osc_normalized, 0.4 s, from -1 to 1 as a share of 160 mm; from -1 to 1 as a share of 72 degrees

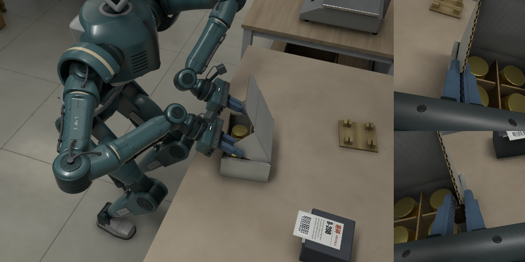R 514 -209 117, 89 16 -42, 17 -98 -1, 15. L 478 -47 117, 88 20 -43, 23 -97 2, 2. Base. Camera 688 -973 1001, -26 64 -72, 92 38 1

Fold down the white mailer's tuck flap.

[-0.171, -0.028, 0.133, 0.001, 0.004, 0.008, 0.72, 0.000, 0.000, 0.000, 0.000, 0.000, 0.000, 0.93, 0.000, 0.000, 0.000]
